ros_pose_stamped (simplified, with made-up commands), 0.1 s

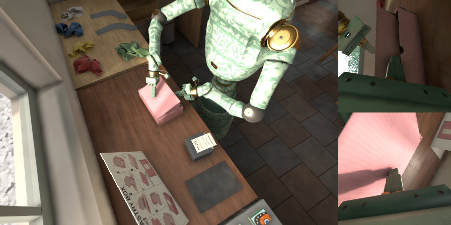R 533 -65 110, 35 42 -84, 52 65 55, 0. L 416 -20 92, 72 -60 -35, -28 21 -94, 0. Base. Camera 737 533 950, -23 -45 -86, -86 50 -4
right_pose: {position: {x: 0.5334, y: -0.0654, z: 0.1102}, orientation: {x: 0.318, y: 0.904, z: 0.269, w: 0.096}}
right_gripper: {position: 0.0000}
left_pose: {position: {x: 0.4162, y: -0.0196, z: 0.0917}, orientation: {x: -0.356, y: 0.739, z: -0.519, w: 0.239}}
left_gripper: {position: 0.0000}
base: {forward: 0.0000, left: 0.0000, turn_left: 0.000}

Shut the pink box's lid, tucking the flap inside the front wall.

right_pose: {position: {x: 0.5321, y: -0.0642, z: 0.0989}, orientation: {x: 0.318, y: 0.906, z: 0.263, w: 0.094}}
right_gripper: {position: 0.0003}
left_pose: {position: {x: 0.4206, y: -0.0189, z: 0.0962}, orientation: {x: -0.356, y: 0.737, z: -0.521, w: 0.243}}
base: {forward: 0.0001, left: 0.0000, turn_left: 0.000}
